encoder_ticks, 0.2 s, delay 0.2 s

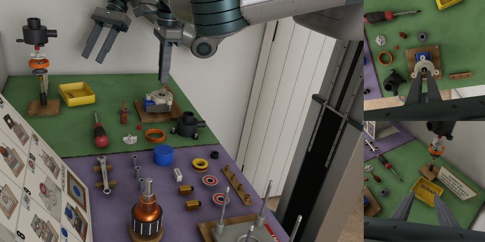R joints 23 22 8 99 47 -95 144, 674 -344 133, 47 40 -78, 64 -77 0, 54. L joints 73 -7 -93 89 73 -88 96, 475 -182 119, 0 0 -100, 0 -100 0, 13. Torso joints 870. Base. Camera 734 712 484, -31 -82 -48, -95 30 10
2313,2303,2144,3175,2579,968,3689,54,2879,1974,989,3059,2876,1041,3143,13,870,0,0,2048

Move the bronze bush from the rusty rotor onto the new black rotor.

2314,2303,2143,3175,2579,968,3688,54,2858,1972,974,3039,2856,1060,3131,0,870,0,0,2048
